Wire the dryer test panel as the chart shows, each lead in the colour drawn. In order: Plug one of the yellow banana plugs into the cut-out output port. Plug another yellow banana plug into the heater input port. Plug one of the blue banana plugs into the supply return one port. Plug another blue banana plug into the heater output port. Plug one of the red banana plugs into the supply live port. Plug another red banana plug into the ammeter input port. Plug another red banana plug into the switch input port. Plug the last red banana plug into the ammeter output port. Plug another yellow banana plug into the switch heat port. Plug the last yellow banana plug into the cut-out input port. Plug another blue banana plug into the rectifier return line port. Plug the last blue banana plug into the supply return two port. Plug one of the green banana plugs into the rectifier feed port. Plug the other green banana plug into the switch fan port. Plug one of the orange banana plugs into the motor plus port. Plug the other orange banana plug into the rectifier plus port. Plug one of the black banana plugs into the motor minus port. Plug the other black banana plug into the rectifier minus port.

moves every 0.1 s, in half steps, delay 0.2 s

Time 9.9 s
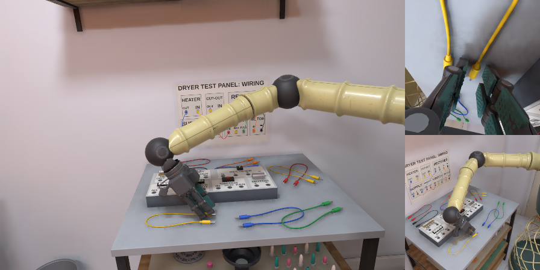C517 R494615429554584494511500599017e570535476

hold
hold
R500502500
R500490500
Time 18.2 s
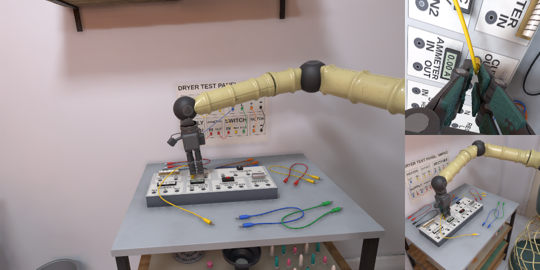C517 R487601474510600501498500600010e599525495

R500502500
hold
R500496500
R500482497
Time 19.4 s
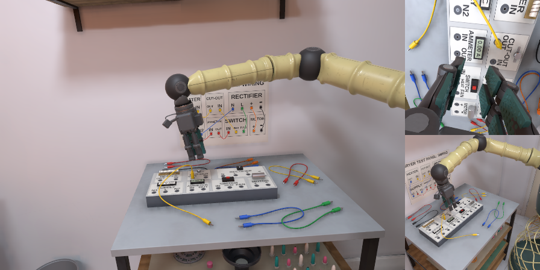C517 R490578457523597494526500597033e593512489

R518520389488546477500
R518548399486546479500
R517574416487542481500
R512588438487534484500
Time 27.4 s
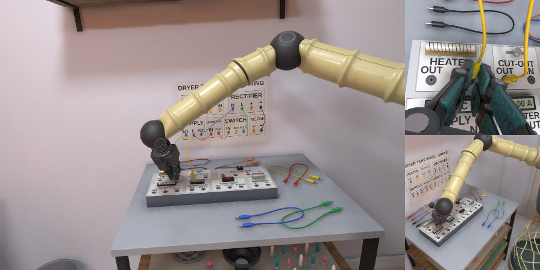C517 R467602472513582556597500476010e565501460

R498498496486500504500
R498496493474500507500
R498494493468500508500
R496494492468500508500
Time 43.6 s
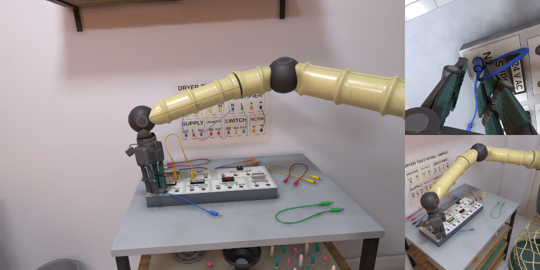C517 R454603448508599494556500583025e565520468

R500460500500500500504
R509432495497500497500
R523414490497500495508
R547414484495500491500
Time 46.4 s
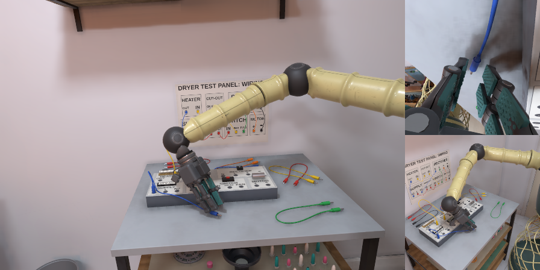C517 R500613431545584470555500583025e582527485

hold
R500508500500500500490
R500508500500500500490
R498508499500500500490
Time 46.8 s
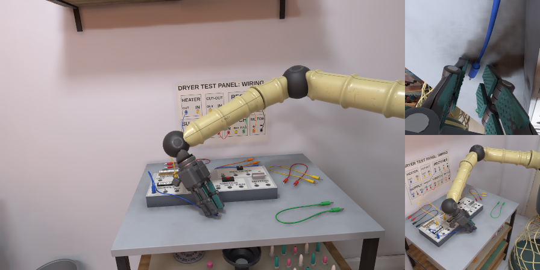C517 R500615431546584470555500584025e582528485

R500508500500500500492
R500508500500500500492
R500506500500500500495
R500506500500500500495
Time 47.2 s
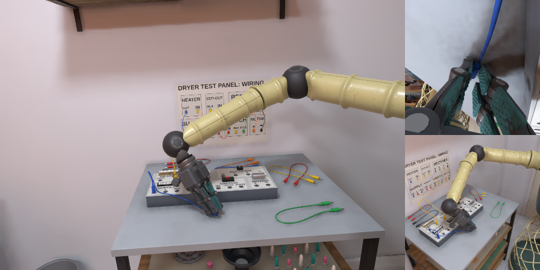C517 R500615431546584470555500584011e582528485

R500506500500500500495
R500504500
R502494501
R502478501e504484501
R500458500e506470499
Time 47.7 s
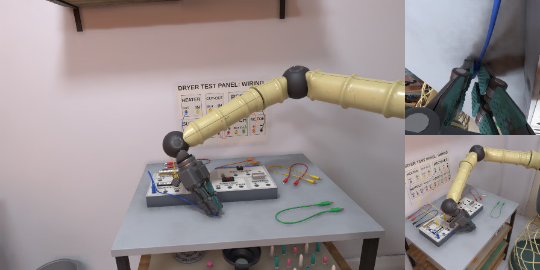C517 R500615431546584470555500584010e582528485

R500446497
R500452497
R500466500
R502482501
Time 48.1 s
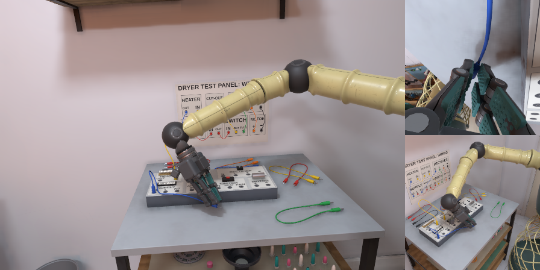C517 R500605431545584470555500584010e583522485

hold
hold
hold
R493480502502500504500
R485456506505500509500
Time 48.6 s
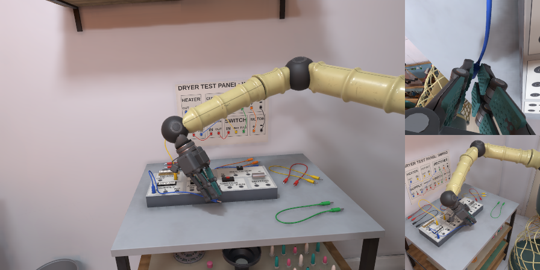C517 R500603431546584470555500584010e584521485

R471428513512502517500
R456410519518502525500
R435416527522502533500
R415436532525502539500
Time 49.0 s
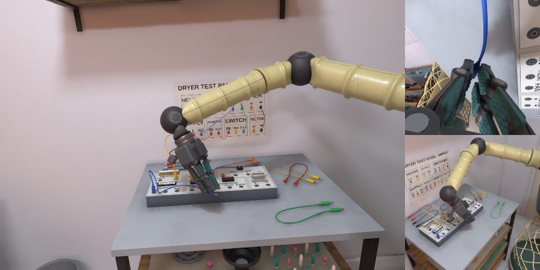C517 R496592433537589475555500583010e586511484

R400460537528504541500e489450473
R393478539530504542500e483460471
R394488548530502545500e485474477
R399494557530502545500e490482484
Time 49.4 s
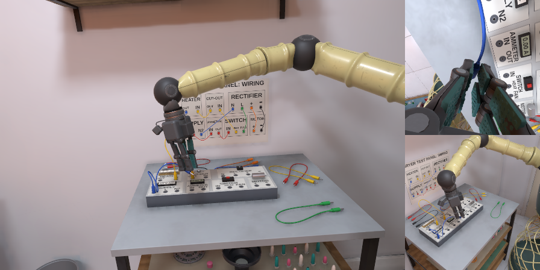C517 R477579441510599493557500582010e583501478

R420496561528502541500e499482492
R442496559525502536500
R469498544519502528500
R491500534513502519500
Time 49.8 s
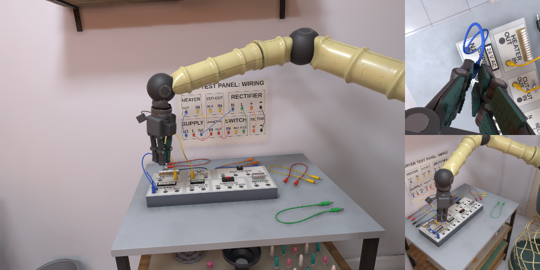C517 R457578453481597514558500581010e582497476

R504506537511500514500
R507516542510500516500
R509550549515502520500
R509578549518502522500
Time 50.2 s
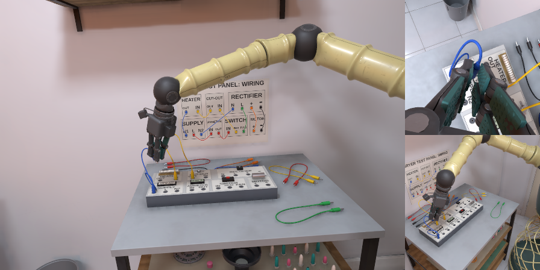C517 R455578461468592524559500581010e587496479

R504582537513502519500
R500570523508500512500
R494552513505500507500
R494536508
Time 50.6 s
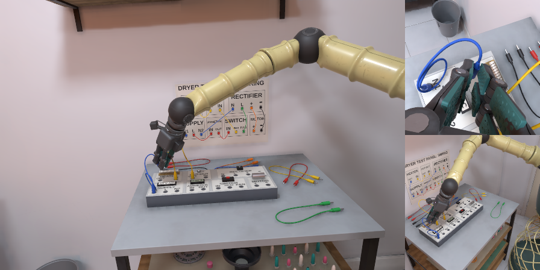C517 R456593470456583533560500580010e589500482

R496518505
hold
hold
hold
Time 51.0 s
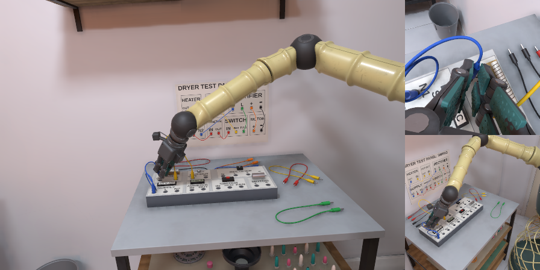C517 R455600472454582534560500580010e587503482

R496506499
R493512499
R493512499
R494508501
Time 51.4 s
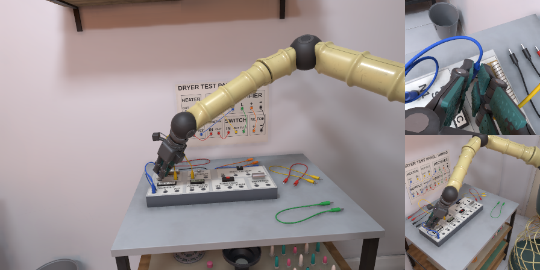C517 R454601472454582534560500580010e586504482

hold
R499504502
R498506499
R500506497
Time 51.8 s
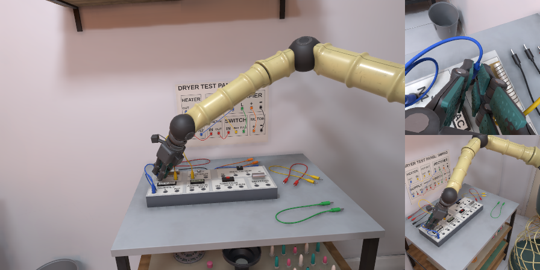C517 R454602472454582534560500580010e586505482

R500504497
hold
hold
hold
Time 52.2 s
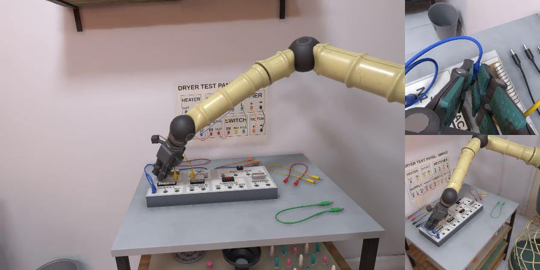C517 R454602472454582535560500580010e586505481

hold
R503502497492500488500
R505498497484500479500
R507496495480500474500
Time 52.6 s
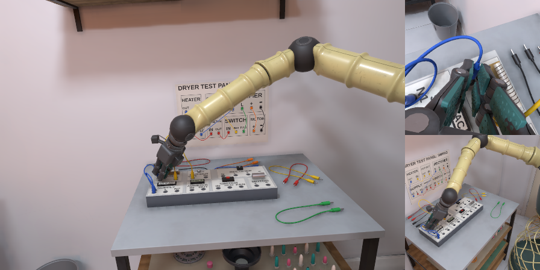C517 R454602472457584533560500580010e585505481

R507496495480500474500
R505496494482500475500
R504496495482500475500
R504496495482500475500
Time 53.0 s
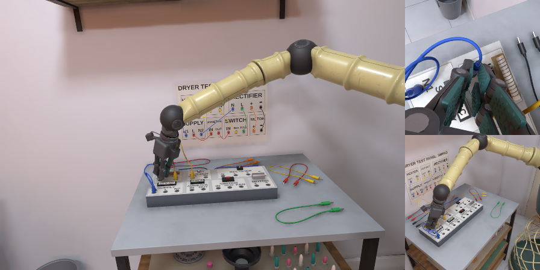C517 R455601471474594520560500580010e582508480

R504496495482500475500
R501496498482500475500
R499496502480500474500
R496498502480500474500
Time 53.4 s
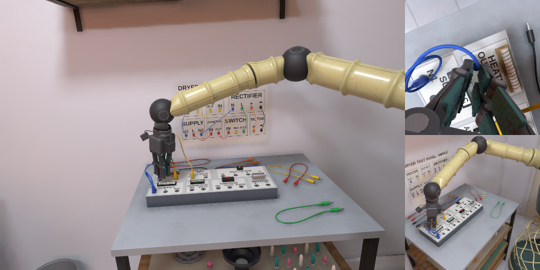C517 R456600471492599506560500580010e577514478

R497498500482500478500
R497504500489500486500
R500512500
R500516500
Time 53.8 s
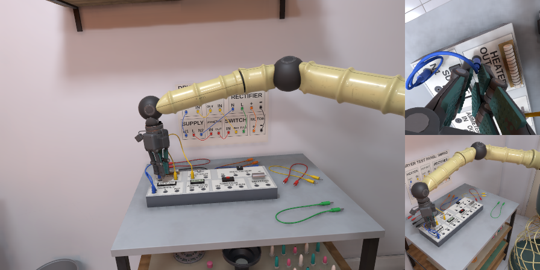C517 R455599471508600494560500580010e569521473

R502518501
R502522501
R502524501
R500522500
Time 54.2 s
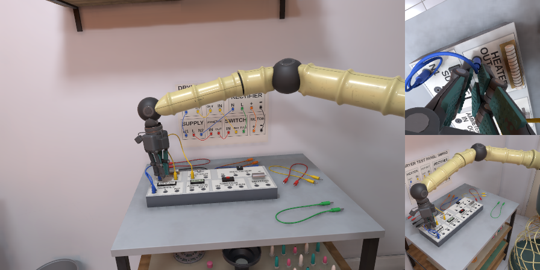C517 R455601471507600494560501580010e569522473

hold
hold
R500508500
R500504500498500499515
R500502500
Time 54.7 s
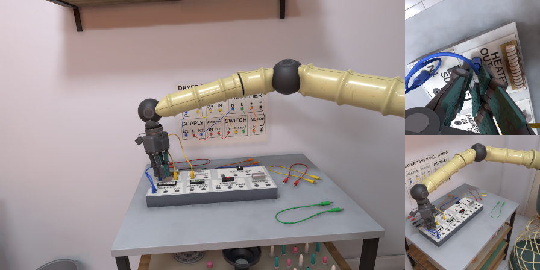C517 R455601471508600494560500580010e569522473

hold
R500498500
R500494500
R500478500501502498500
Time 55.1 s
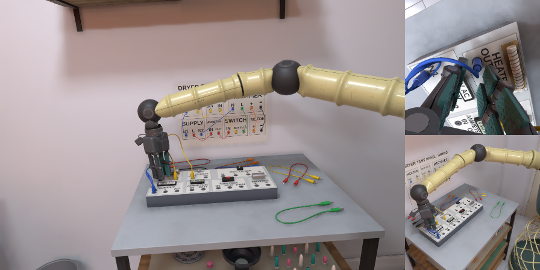C517 R455602471508599493560501580025e569522473

R499456502501506498500
R495432503498524499505
R491420508497546497504
R488420511495558496500
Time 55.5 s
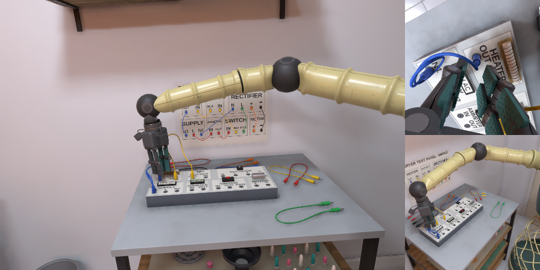C517 R455593471508599492567500575026e569518472

R487428513494562495500
R486436517493564497500
R484444520493566497504
R483454525493566499500
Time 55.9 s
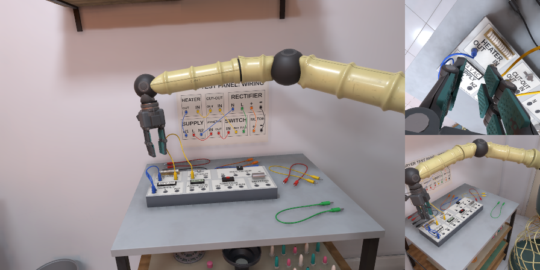C517 R452577474506599485593500537029e568513470

R481464526493564499500
R480472530493564499500
R479478532492564501500
R481488533493562502500
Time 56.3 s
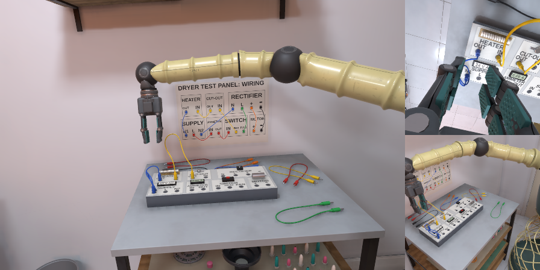C517 R448568480498598478599500489033e567512468

R484494533495556503500e509494508
R487498526497542503500
R490498518497528503500
R493500515497522503500
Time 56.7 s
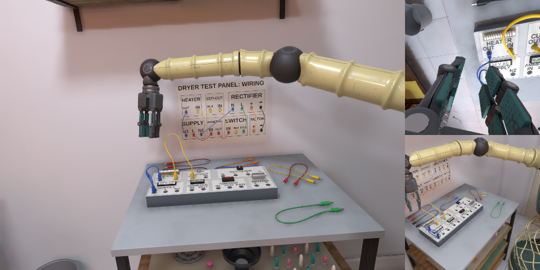C517 R444567487487596477587500450033e568511469

R495502516499522502500
R491504524497532503500
R488506534496542505500
R491516546495554506500
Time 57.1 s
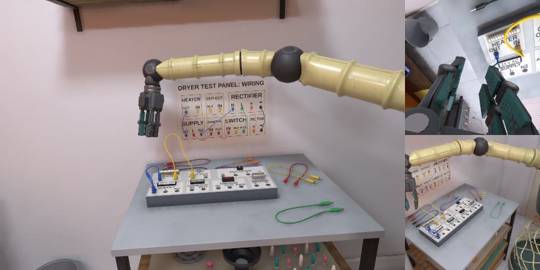C517 R443567491481596478575500434033e569512470

R494528555494560511500
R509548562493560515500
R525570567492556516500e570504560
R541588570493542518500
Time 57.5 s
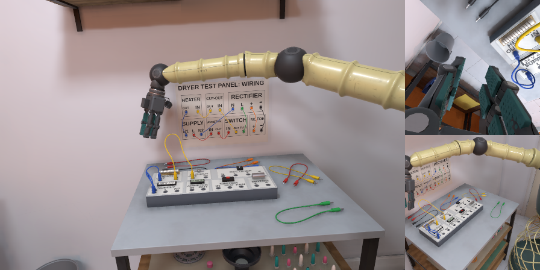C517 R442574503466593485541500409033e577513477

R550596569496530517500
R551596564498522519500
R546590558497520516500
R534568543498514512500
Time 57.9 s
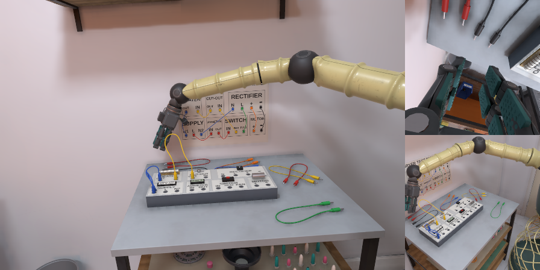C517 R451593517452587492516500401033e592518490

R521542528499510507500
R510518513501504506500
hold
hold
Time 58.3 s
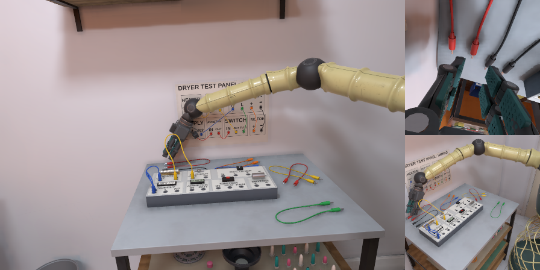C517 R456604524445584495508500400033e599523495

hold
R499514502500500500496
R498526506500500500491
R498538509
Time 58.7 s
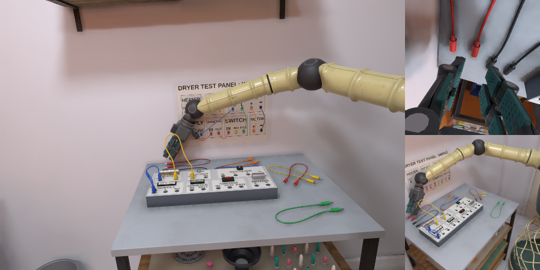C517 R456605525445583496508500400031e599524495

R498538506e490518497
R499530502
R500522500500498500500
R500518500
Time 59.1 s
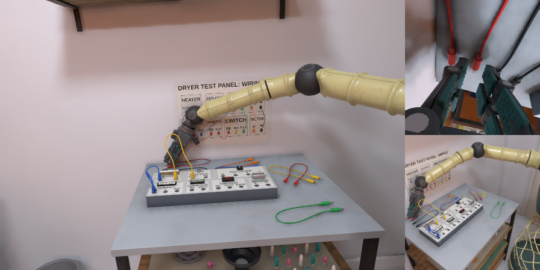C517 R456613526445584495508500400024e597529495

R500516500
R498508499
hold
hold
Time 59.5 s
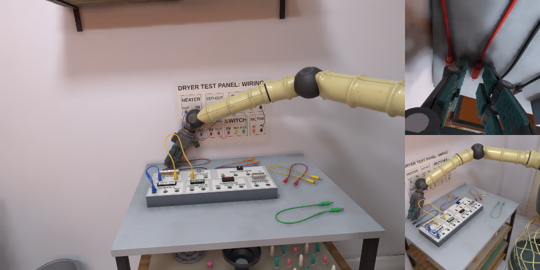C517 R456615526445584495509500400024e597531495

R500506500500500500490
R500506500500500500490
R498506499500500500490
R498506499500500500485
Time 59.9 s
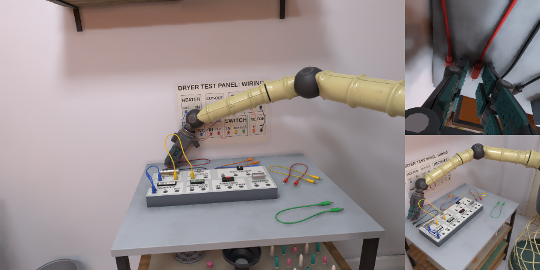C517 R456615526445584495509500400015e597531495

hold
hold
R500498497
R500484497
R501464498
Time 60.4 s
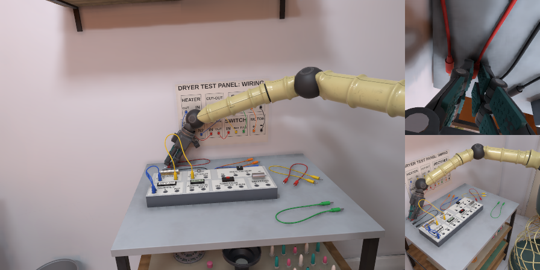C517 R456615526445583495509500400010e597531495

R500444500
R500444500
R500458500
R500474500
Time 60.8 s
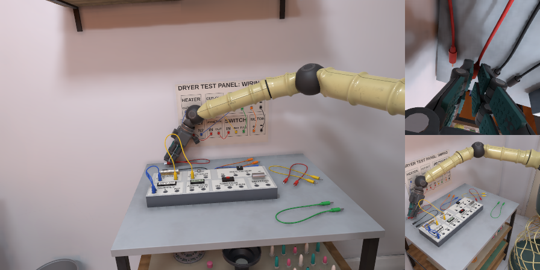C517 R456607526445583495509500400010e599525495

R500488500
hold
hold
hold
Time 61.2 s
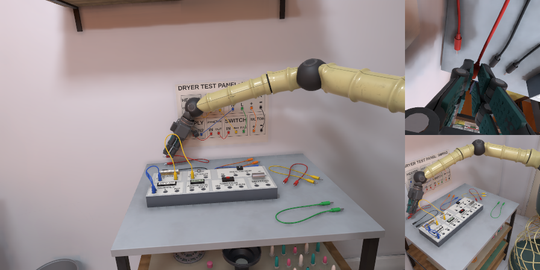C517 R456602526445584495509500400010e599524495

R512484494501508496500
R527464486501518493500
R543434478500528490500
R555418473499536486500e524370473
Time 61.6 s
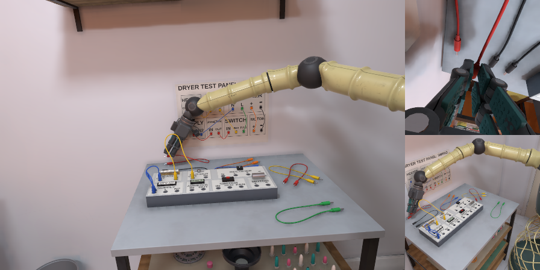C517 R459599525447585499503500400010e601517494

R561408472498540483500
R562406471497542482500
R567408472495544483500
R568410473494544482500
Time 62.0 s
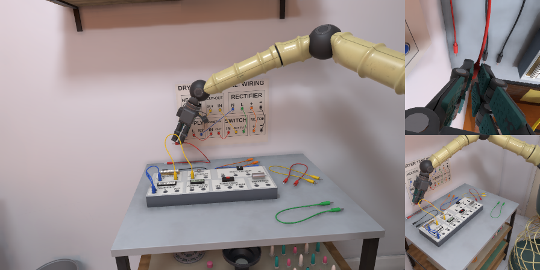C517 R472580519457589512474500403010e607489488

R563408466493542484500
R557408459491540482500e519412445
R551408454490536484500e514422445
R540406448489534486500
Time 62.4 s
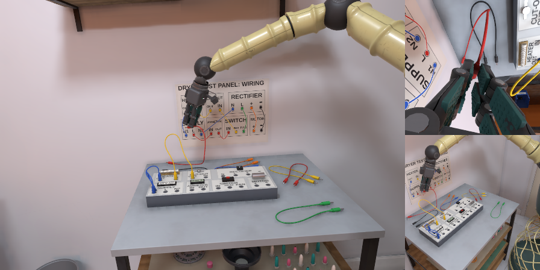C517 R486561513471594518445500416010e613468477

R531406443489532486500
R523404436489528486500
R516404430487526487500
R511406429486524489500
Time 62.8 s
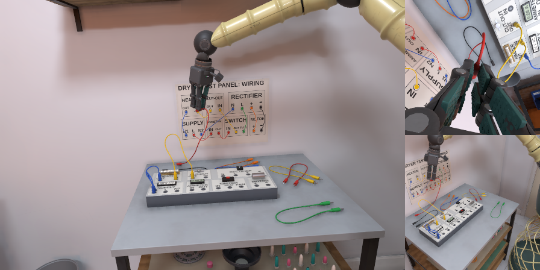C517 R493541501484597516427499432010e616455466

R513406430486524489500
R514408429486522489500e498460452
R511410424485522490500e501474467
R504414419485522490500e500488484
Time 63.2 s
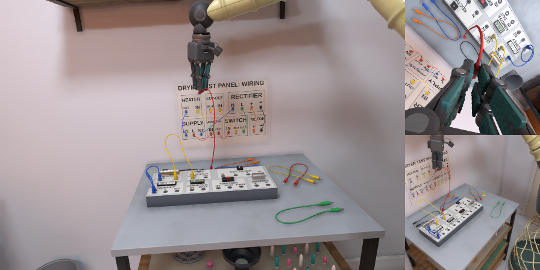C517 R497521486494599509416499446010e617446457

R495428414485518490500e490502497
R484440405484514492500e478508498
R468460397482508490500e460520501
R453474392481504492500e443526500
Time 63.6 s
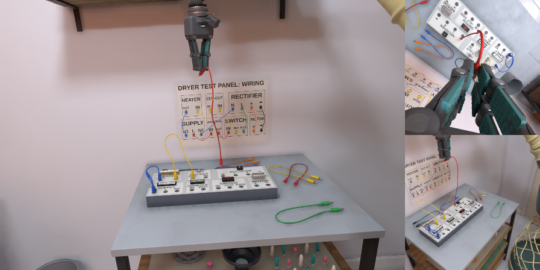C517 R496505468500600499409500459010e616445454

R441502395481502492500e429540504
R437524403481500492500e423552509
R439558430479500491500e425560513
R446586459478500492500
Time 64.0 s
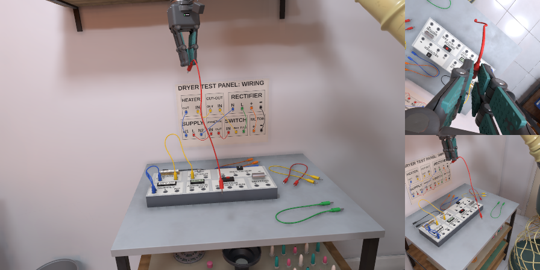C517 R485504446506599486408500461010e602452455

R459606490479500494500
R470614514481500495500
R474618523484500495500
R473618524484500495500
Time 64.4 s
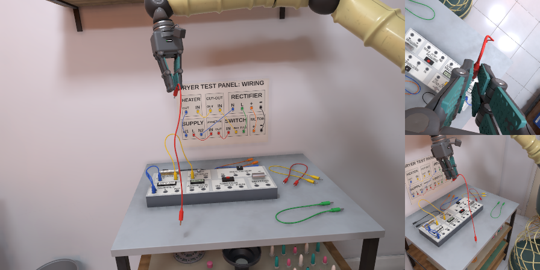C517 R476525443512595472408500461010e589467460

R471618523487500494500
R473618524487500494500
R474614523485500496500
R472614521485500496500
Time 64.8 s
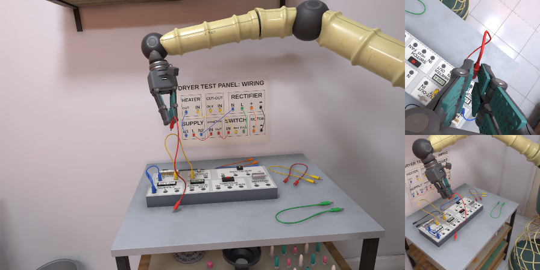C517 R470551448517591462408500461010e580485466

R471610523488500496500
R471608523488500496500
R470606524490500497500e458612504
R471604523491500495500e460626501
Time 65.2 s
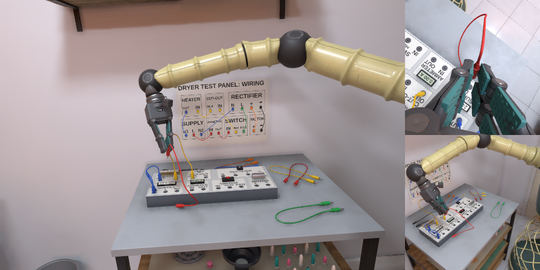C517 R464575453520585452408500461010e570505469

R479592514494500498500e470602499
R490574500496500499500
R500548490
R503530490
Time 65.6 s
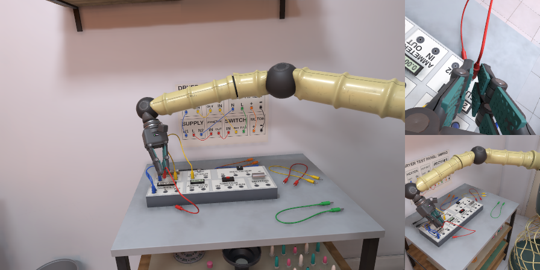C517 R459595456522582447408500461010e564527468

R502514494
R500504497
hold
hold
